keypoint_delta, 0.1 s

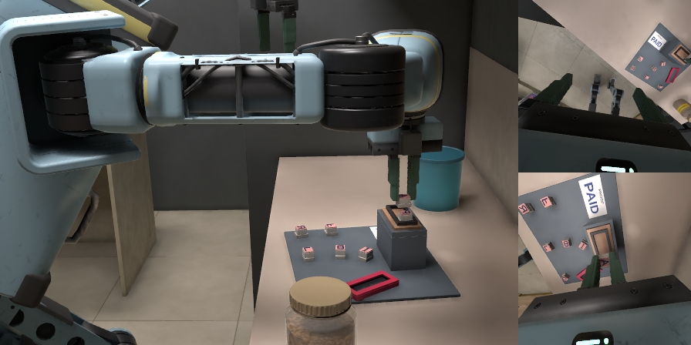R 222 384 1022, 1 100 0, 100 -1 6, 17. L 26 174 1287, 0 100 0, 37 0 -93, 110. Base. Camera 509, -1 32 95, 100 4 0

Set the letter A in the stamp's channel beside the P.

R499504500517500500483500498 B500500500
